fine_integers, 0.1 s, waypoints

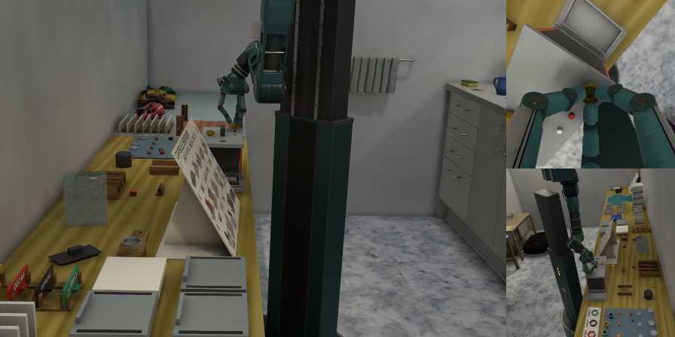R -84 -311 193, 0 0 -100, -76 66 0, 13, tips 0 -16 152, 13 8 153, -12 7 151. Base. Camera 1470 1143 620, -72 -63 -27, -66 75 3
-8375,-31139,19348,13035,-28557,53,1327,0,-1560,15237,1320,762,15273,-1210,698,15121,0,0,0

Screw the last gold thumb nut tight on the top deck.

-8373,-31156,18792,9953,-29779,27,1349,0,-1605,15258,1288,702,15257,-1228,682,15207,113,1,-2
